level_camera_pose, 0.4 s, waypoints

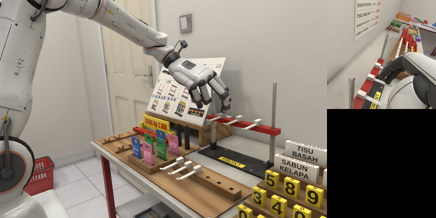R 155 181 806, 33 92 20, 62 -6 -78, 93, tips 21 11 177, 33 125 178, 8 126 178, -14 58 93, -30 55 84. Base. Camera 376, -1 22 97, 100 7 0
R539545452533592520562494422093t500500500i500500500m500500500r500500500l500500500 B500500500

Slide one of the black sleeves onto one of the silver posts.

R533544451522596515570495428059t500516500i500481500m501480500
